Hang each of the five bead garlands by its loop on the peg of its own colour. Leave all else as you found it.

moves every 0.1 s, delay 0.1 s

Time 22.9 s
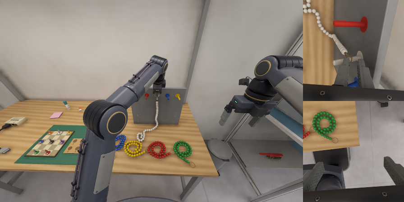C536 R589583320500600500600500494110e582541244 L509589388501592539503461592014e469553299

hold
L503495478500500501500
L508493458500502501500e486480473
L515499447498508501500
R499499499 L522511448496514501500
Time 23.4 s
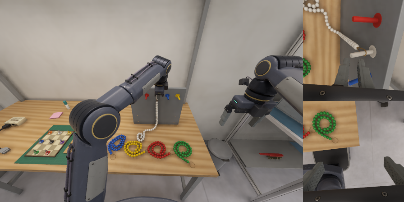C536 R589583320500600500600500494110e582541244 L512588377502592539506461592014e466548293

L529520451495519501500
L532525454494522501500
L533529457493525502500
L530529463493525502500
L530532465494526503500
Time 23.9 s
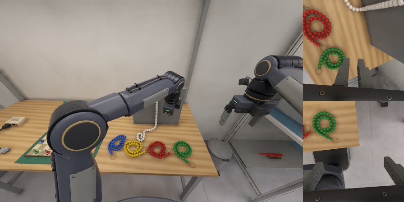C536 R589583320500600500600500494110e582541244 L529601352512596526543472586014e462543285

L529532468494526504500
L529533469494526504500
L528534471495525504500
L527536472496526505500
L527538473496526505500
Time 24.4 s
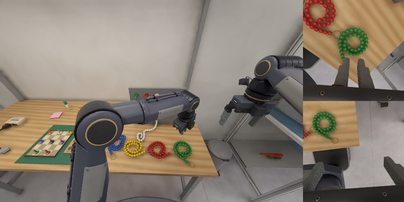C536 R589583320500600500600500494110e582541244 L545620335512599510581484557014e470547290

L527539475497525505500
L527542476498525506500
L525544478498524506500
L524547479499522505500
L518546485500518504500
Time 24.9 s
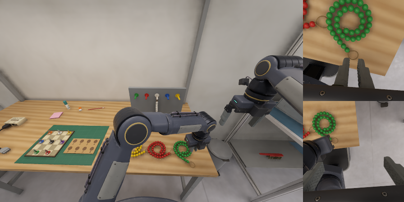C536 R589583320500600500600500494110e581541244 L559640323504600501598496518014e487557296

L512539490500513503500e521522509
L505523495500507501500
hold
hold
hold
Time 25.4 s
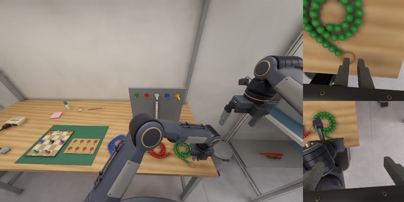C536 R589584320500600500600500494110e581541244 L565657319499600500600501497014e496566299

L500512493500498500500
L501524488499496499500
L501524490
L500516497
L499511499
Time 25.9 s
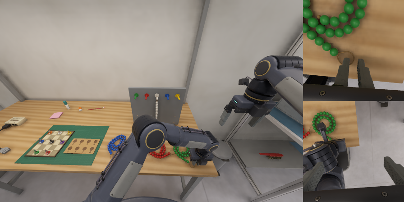C536 R589584320500600500600500494110e581541244 L566666316500600499600500501014e498568300

L499508500
hold
hold
L499499499500500500486
hold
hold
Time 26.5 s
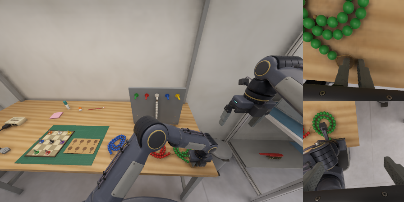C536 R589584320500600500600500494110e581541244 L566669316500600499600500501014e500570300

hold
hold
hold
hold
hold
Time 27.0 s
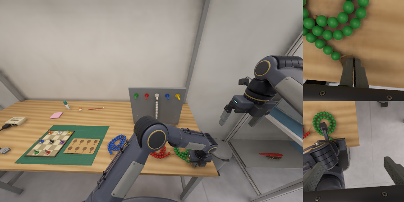C536 R589584320500600500600500494110e581541244 L566669316500600499600500501002e500570300

L496480501501498500500
L492459503501496499500
L485449506501491497500
L477447510501486497500
L470449513501483496500
